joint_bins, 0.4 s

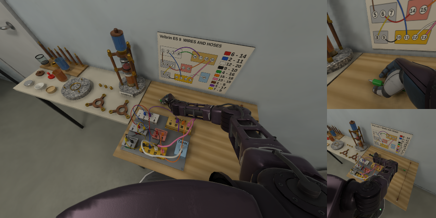R joints 52 27 -93 72 -7 -35 147, 595 -43 14, 33 60 -73, 88 -48 0, 15, tips 13 20 105, 13 58 106, 5 37 62, -8 34 55, -18 33 50. Torso joints 721. Base. Head -5 57. Camera 121 -8 649, 54 -4 -84, -8 -100 0

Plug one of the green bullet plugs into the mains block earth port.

128 127 128 126 128 129 128 4 128 135 128 129 119 128 128 128 128 128 128 128 128 128 128 128 128 128 128 128 128
